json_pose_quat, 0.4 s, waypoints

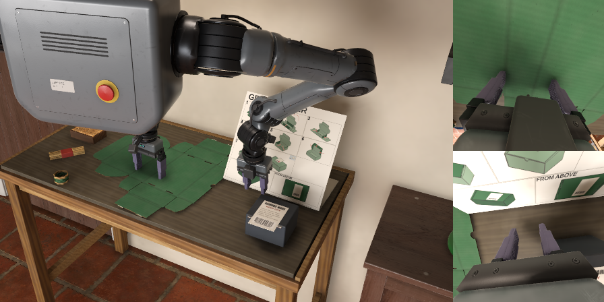R 343 -286 74, 21 -5 -98, -22 -98 0, 44. L 404 89 30, 0 -1 -100, -31 -95 1, 93. Base. Camera -844 -468 927, 83 19 -52, 24 -97 2
{"right": {"position": [0.343, -0.286, 0.074], "rotation": [0.014, 0.988, -0.110, 0.108], "gripper": 0.044}, "left": {"position": [0.404, 0.089, 0.030], "rotation": [0.004, 0.987, -0.159, 0.003], "gripper": 0.093}, "base": [0.000, 0.000, 0.000]}

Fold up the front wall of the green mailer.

{"right": {"position": [0.335, -0.381, 0.064], "rotation": [0.013, 0.988, -0.108, 0.110]}, "left": {"position": [0.397, 0.089, 0.016], "rotation": [0.002, 0.987, -0.162, 0.001], "gripper": 0.094}}
